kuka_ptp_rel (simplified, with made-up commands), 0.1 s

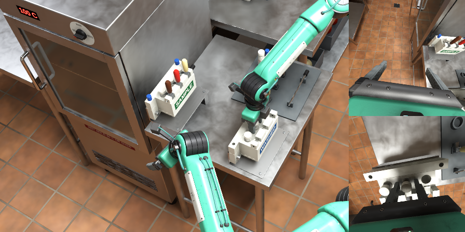R joints 116 1 -116 91 -62 66 -109, 521 103 979, 0 1 -100, 14 -99 -1, 41. L joints 116 75 -94 110 80 -75 36, 611 443 1166, 64 0 -77, 0 -100 0, 110. Torso joints 602. Camera -56 895 2398, 47 -37 -80, -75 -64 -15

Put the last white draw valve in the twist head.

R: PTP_REL {A1 0.70, A2 0.68, A3 0.83, A4 -0.21, A5 0.62, A6 1.27, A7 -0.63}
